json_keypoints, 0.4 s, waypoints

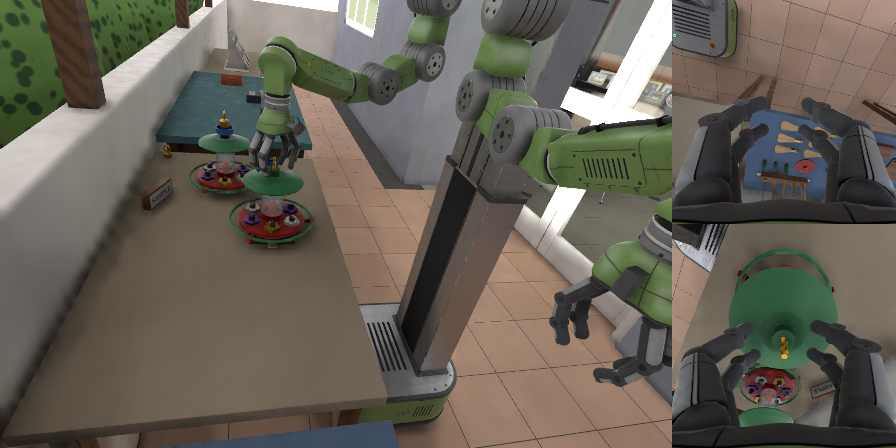R 488 2 205, 1 0 -100, 78 63 1, 62, tips 18 -41 146, 18 37 147, -18 36 146, -18 -38 146. L 135 655 283, 0 0 -100, -21 98 0, 36, tips 18 26 147, 18 -26 147, -18 -26 147, -18 26 147. Base. Camera 543 874 611, -22 -81 -54, -97 18 13
{"right": {"points": [487.4, 1.4, 324.8, 456.1, -23.9, 204.5, 520.1, 27.5, 205.1], "thumb": [18.3, -40.6, 146.3], "index": [18.4, 37.5, 146.8], "middle": [-18.4, 35.9, 146.3], "ring": [-18.4, -37.6, 146.2]}, "left": {"points": [134.9, 654.5, 403.1, 129.5, 682.1, 283.1, 141.1, 627.1, 283.1], "thumb": [18.4, 26.2, 146.8], "index": [18.4, -26.0, 147.1], "middle": [-18.4, -26.4, 146.6], "ring": [-18.4, 26.1, 146.9]}, "base": [0.0, 0.0, 0.000]}

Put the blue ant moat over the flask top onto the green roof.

{"right": {"points": [487.8, -14.3, 384.3, 457.8, -38.0, 264.2, 518.6, 9.7, 264.4], "thumb": [18.3, -37.1, 146.2], "index": [18.4, 36.5, 146.8], "middle": [-18.4, 36.1, 146.9], "ring": [-18.4, -36.8, 146.3]}, "left": {"points": [134.2, 654.6, 403.2, 128.9, 682.2, 283.2, 140.5, 627.2, 283.2], "thumb": [18.4, 26.1, 146.9], "index": [18.4, -26.5, 147.1], "middle": [-18.4, -26.5, 146.5], "ring": [-18.4, 25.8, 146.8]}, "base": [0.6, -0.2, 0.000]}
